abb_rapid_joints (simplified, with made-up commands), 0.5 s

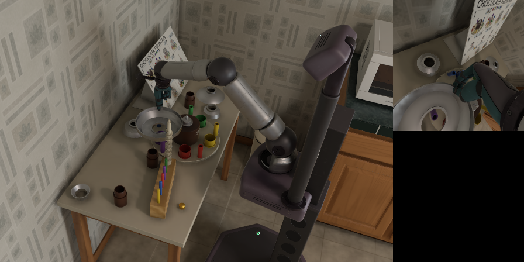R joints -9 47 -26 75 5 48 49, 644 -97 180, -15 26 -96, 49 -82 -30, 0, tips 15 37 123, 22 50 124, 6 51 124, -10 43 56, -22 41 51. Torso joints 679. Base. Camera -116 1192 1398, 30 -68 -67, -89 -46 7
MoveAbsJ [-9.0,46.7,-26.2,75.5,4.7,48.2,49.2], v10, fine, tool0;
g_MoveTo 0.0;
Set_thumb [15.5,37.5,123.3];
Set_index [21.8,50.1,124.4];
Set_middle [5.8,50.8,123.7];
Set_ring [-10.0,43.2,55.7];
Set_little [-21.7,41.2,51.0];
Set_torso [678.6];
Set_base [0.0,0.0,0.0];

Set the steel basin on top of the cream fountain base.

MoveAbsJ [10.2,41.4,-16.3,77.8,6.4,43.4,16.5], v300, fine, tool0;
Set_thumb [20.0,76.3,100.3];
Set_index [18.8,31.8,114.9];
Set_middle [4.4,32.9,112.0];
Set_ring [-10.1,43.5,55.4];
Set_little [-21.4,41.7,51.0];
